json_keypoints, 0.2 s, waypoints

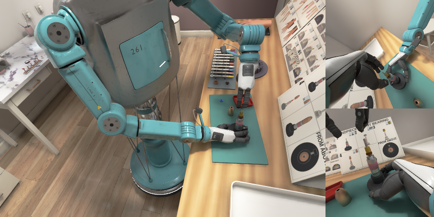R 440 127 21, 1 86 -51, 99 4 10, 67, tips 17 14 125, 22 91 128, 5 101 126. L 433 145 177, 0 0 -100, -57 82 0, 32, tips 15 -23 125, 24 -70 125, 6 -70 125. Base. Camera 663 -383 719, -56 42 -71, 70 70 -14
{"right": {"points": [437.8, 23.8, 82.9, 396.1, 124.8, 16.9, 482.9, 128.5, 25.5], "thumb": [16.6, 14.0, 124.8], "index": [22.2, 91.3, 127.7], "middle": [5.3, 101.4, 125.6]}, "left": {"points": [432.4, 144.3, 297.1, 417.7, 166.1, 177.2, 447.4, 123.4, 177.0], "thumb": [15.0, -23.1, 124.7], "index": [24.0, -70.1, 125.3], "middle": [6.1, -70.2, 125.4]}, "base": [0.0, 0.0, 0.000]}

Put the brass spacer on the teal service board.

{"right": {"points": [438.7, 23.9, 82.3, 403.5, 125.1, 17.3, 475.6, 128.3, 23.5], "thumb": [19.9, 43.5, 118.0], "index": [18.0, 82.0, 127.8], "middle": [7.4, 79.0, 125.3]}, "left": {"points": [447.3, 130.7, 289.1, 436.8, 153.7, 169.0, 459.4, 106.9, 169.3], "thumb": [14.8, -23.3, 124.7], "index": [24.0, -70.2, 125.3]}}
